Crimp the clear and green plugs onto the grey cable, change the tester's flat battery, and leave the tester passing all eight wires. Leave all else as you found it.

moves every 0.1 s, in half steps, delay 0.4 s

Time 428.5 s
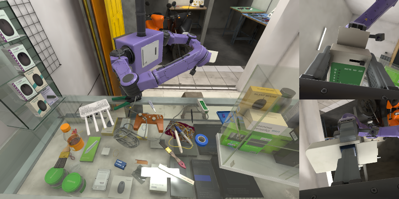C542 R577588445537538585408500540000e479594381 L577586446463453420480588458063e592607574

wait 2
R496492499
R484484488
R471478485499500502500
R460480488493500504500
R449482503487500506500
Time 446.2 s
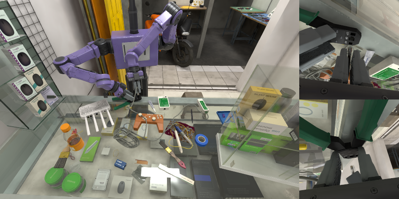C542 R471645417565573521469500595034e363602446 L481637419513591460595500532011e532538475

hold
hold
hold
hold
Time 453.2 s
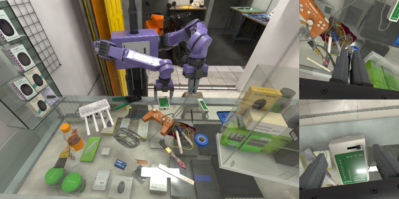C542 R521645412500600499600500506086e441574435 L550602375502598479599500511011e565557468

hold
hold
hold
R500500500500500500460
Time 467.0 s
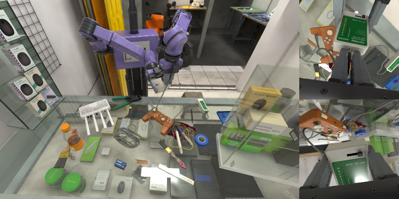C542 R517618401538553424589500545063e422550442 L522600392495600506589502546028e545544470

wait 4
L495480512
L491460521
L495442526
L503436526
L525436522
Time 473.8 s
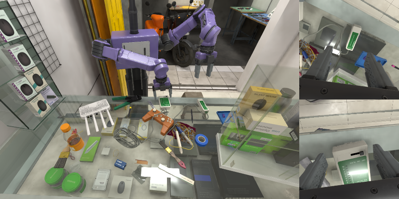C542 R521644417514599501599486508086e433572432 L573603412504598483597500523061e584545505

hold
R498500501
R496500499
R494502500500500500493
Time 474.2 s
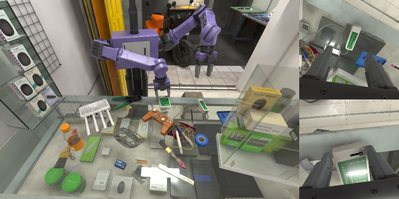C542 R521645417514599501599486509064e433572432 L573603412504598483597500523061e584545505

R494500500
R494500500
hold
hold
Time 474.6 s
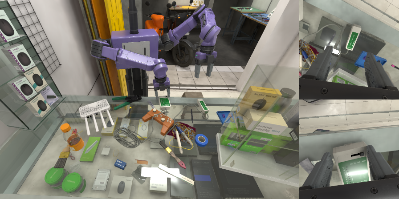C542 R520645417514599501599486509064e432572432 L573603412504598483597500523061e584545505

hold
R500502500500500500491
hold
hold
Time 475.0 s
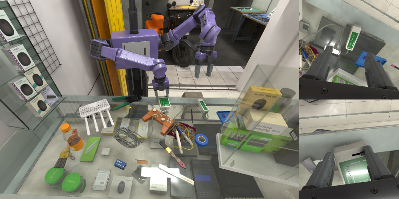C542 R520645417514599501599486509057e431572432 L573603412504598483597500523061e584545505

R498500501500500500497
hold
hold
R500500500
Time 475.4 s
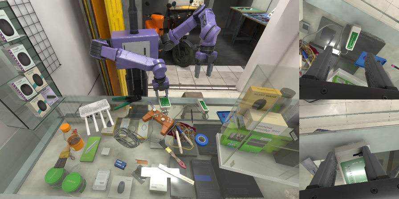C542 R520645417514599501599486509049e431572432 L573603412504598483597500523061e584545505

hold
hold
hold
hold
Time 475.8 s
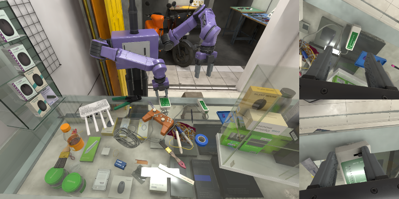C542 R519645417514599501599486509047e431572432 L573603412504598483597500523061e584545505

hold
R502498501500500500509
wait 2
R500496500
R498476501
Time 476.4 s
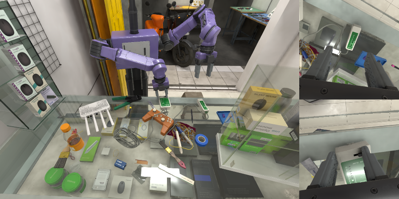C542 R520645417514599501599486509047e431572432 L573603412504598483597500523061e584545505

R496456501500496500519
R486450502499484502500e486484502
R474460503499472502500
R466474503499462502500
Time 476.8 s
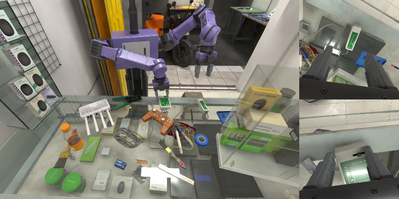C542 R520645417514599501599486509056e432572432 L573603412504598483597500523061e584545505

R461482502499458502500
R459486502497456503500
R459488502497456503500e464506491
R462490504497456503500e464510491
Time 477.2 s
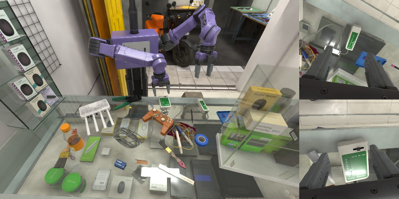C542 R517637417513599502597487520075e427569432 L573603412504598483597500523061e584545505

R462492504497456503500e467512492
R461494502497458503500e467508494
R461496502497458503500e470508496
R462498504497456503500e472508495
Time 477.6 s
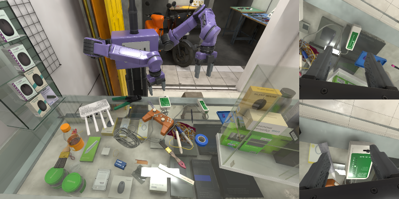C542 R510634418511599503588489545075e421569431 L573603412504598483597500523061e584545505

R462500504497454503500e470510496
R461502502497454503500e467516494
R461504502497454503500
R461506500497456503500
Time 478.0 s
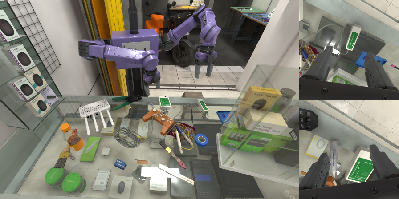C542 R504633418509600503575491565075e416571430 L573603412504598483597500523061e584545505

R461506500499456502500
R463506501499456502500
R463506501497456503500e472520497
R463506501497458503500
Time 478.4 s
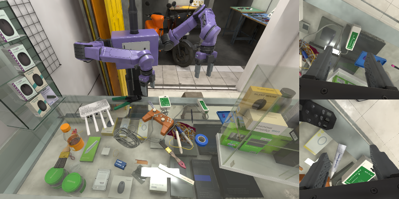C542 R496633418506600503551494586075e409574429 L573603412504598483597500523061e584545505

R463508501497456503500
R463506500497456503500
R463506501497456503500
R463506501497456503500e469520502
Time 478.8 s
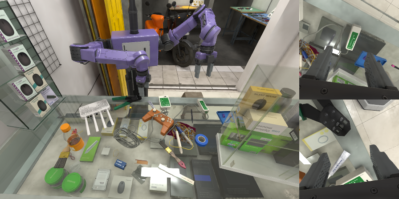C542 R490634418504600503528496596075e405576429 L573603412504598483597500523061e584545505

R463506500497456503500e469522502
R463508500497456503500e468524502
R465506501497460503500
R475506500499472502500
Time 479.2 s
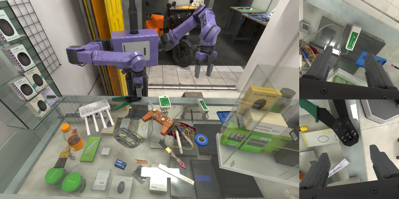C542 R483636419502600502501498600075e399578429 L573603412504598483597500523061e584545505

hold
R498500501
hold
hold
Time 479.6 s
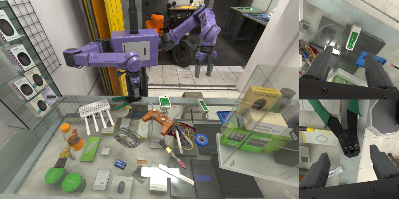C542 R477637419500600500474500597075e393582429 L573603412504598483597500523061e584545505

hold
hold
hold
hold
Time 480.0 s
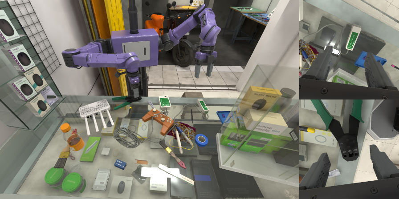C542 R475637419500600500468500595075e392583429 L573603412504598483597500523061e584545505

hold
hold
hold
hold
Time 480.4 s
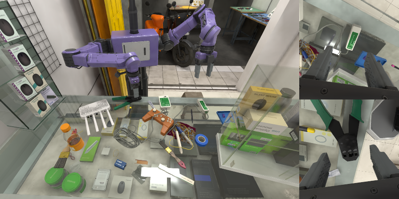C542 R475637419500600500469500595075e392583429 L573603412504598483597500523061e584545505

hold
hold
hold
hold
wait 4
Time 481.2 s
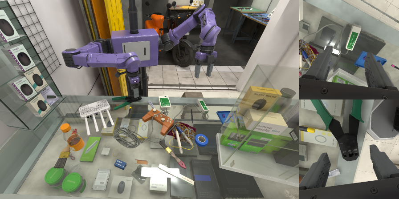C542 R475637419500600500469500595075e392583429 L573603412504598483597500523061e584545505

hold
hold
hold
hold
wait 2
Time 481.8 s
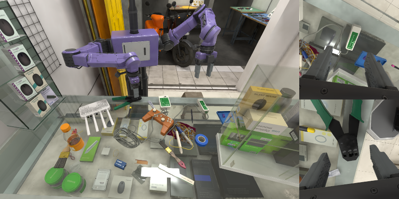C542 R475637419500600500469500595075e392583429 L573603412504598483597500523061e584545505

hold
hold
hold
hold
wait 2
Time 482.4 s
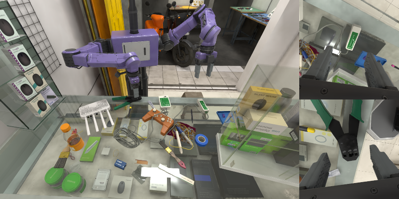C542 R475637419500600500469500595075e392583429 L573603412504598483597500523061e584545505

hold
hold
hold
hold
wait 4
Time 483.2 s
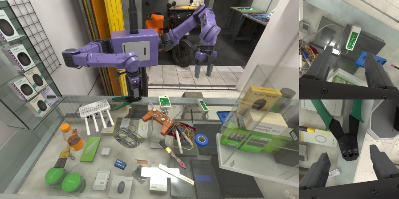C542 R475637419500600500469500595075e392583429 L573603412504598483597500523061e584545505

hold
hold
hold
hold
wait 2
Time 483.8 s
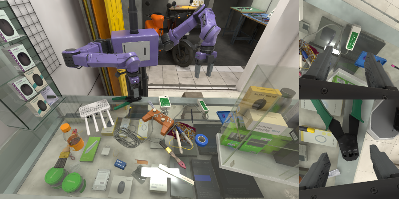C542 R475637419500600500469500595075e392583429 L573603412504598483597500523061e584545505

hold
hold
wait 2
R499520498500500500485
R499538498500502500500
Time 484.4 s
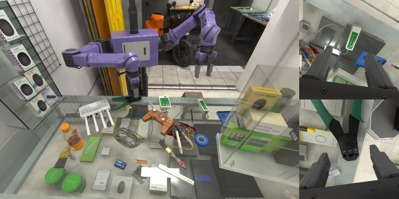C542 R475637419500600500469500595075e392583429 L573603412504598483597500523061e584545505

R498552499
R498552501e495534497
R498548501
R501542502
R500528500
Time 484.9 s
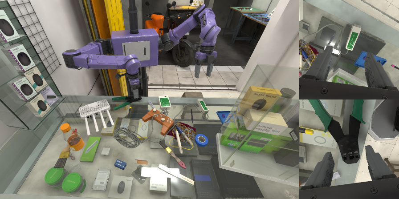C542 R475641418500600500469500595060e392584429 L573603412504598483597500523061e584545505

hold
hold
hold
R500500500500502500460
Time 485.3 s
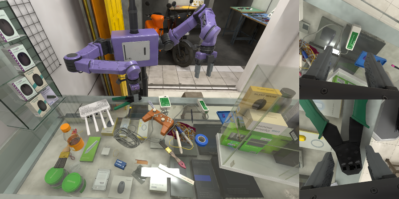C542 R475650418500600500469500595060e392589429 L573603412504598483597500523061e584545505

R500500500500502500460
R500500500500500500460
R501500502500500500490
R501500502500500500490
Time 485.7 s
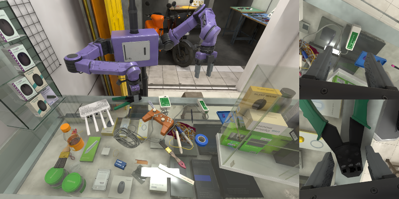C542 R475651418500600500470500595043e392590429 L573603412504598483597500523061e584545504

R500500500500500500490
hold
hold
hold
hold
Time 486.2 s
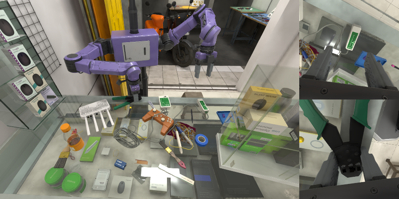C542 R475651418499600500470500595042e392590429 L573603412504598483597500523061e584545504

R500494500 L500496500
R500482500e498486501 L500484500e500488500
R500468500e498472501 L500470500e500474500
R498464501e500466500 L499466502e500466500
R499474502e500474500 L499476502e500476500
Le500490500
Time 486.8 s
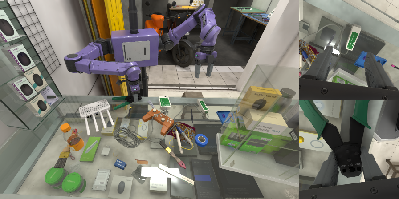C542 R475650418500600500470500595042e392590429 L573603412504598483597500523061e584545505

hold
hold
R496472485498514501500
R490448470498528501500
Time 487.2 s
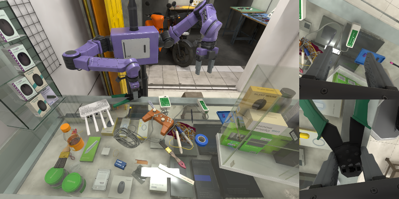C542 R475645419500600500470500595042e392585429 L573598412504598483597500523061e584540505

R487428458498540501500
R486428454501542502500e498454507
R486428454501542502500e500460506
R486430454501540502500
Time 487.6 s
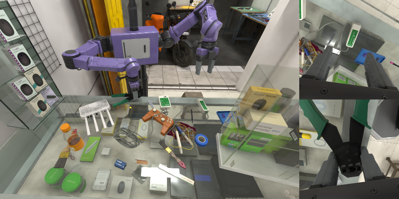C542 R475641416500600499477501597042e392582429 L573598412504598483597500523061e584540505

R488430456500540500500
R486430456498540501500
R487436458498540501500
R487442458501538502500
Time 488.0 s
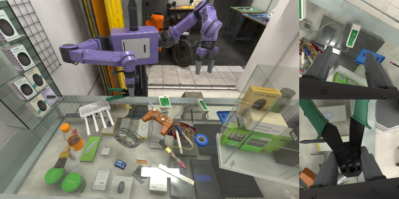C542 R472630409500600500500500600042e391576430 L573598412504598483597500523061e584540505

R486450456501538502500e512476505
R485456452501538502500
R484462448498540501500
R483468444498542501500
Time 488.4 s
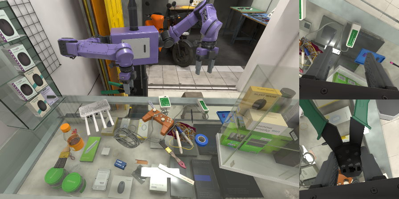C542 R470617400500600500528500596042e392567432 L573598412504598483597500523061e584540504

R481474443500544500500
R480478441500544500500
R481482443500544500500
R481482443499542502500e524496498
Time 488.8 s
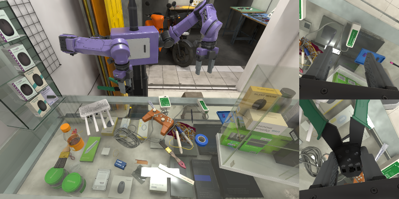C542 R467610391500600500551500586042e395563433 L573598412504598483597500523061e584540505

R481484445499542502500
R481486445500542500500
R481486445500542500500
R481486445500540500500
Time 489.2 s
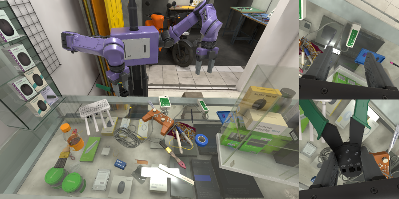C542 R464607381500600500570500571042e398561433 L573598412504598483597500523061e584540505

R481484445500540500500
R481486445500540500500
R481486445501542502500
R484486448499538502500
